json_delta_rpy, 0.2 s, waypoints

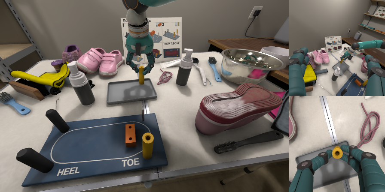R 602 -39 73, 26 -5 -96, -18 -98 0, 15, tips 0 -17 146, 12 17 147, -12 14 147. L 443 357 406, 67 -72 -20, -68 -69 24, 126, tips 0 75 145, 12 -74 147, -12 -74 147. Base. Head -6 41. Camera 189 -9 293, 75 -8 -66, -10 -99 0

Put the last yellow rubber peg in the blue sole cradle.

{"right": {"grip": 0.00, "thumb": {"thumb_x": 0.0, "thumb_y": -1.0, "thumb_z": 0.0}, "index": {"index_x": 0.0, "index_y": -5.0, "index_z": 0.0}, "middle": {"middle_x": 0.0, "middle_y": 1.0, "middle_z": 0.0}}, "base": {"forward": -0.1, "left": -0.1, "turn_left": 0.0}}
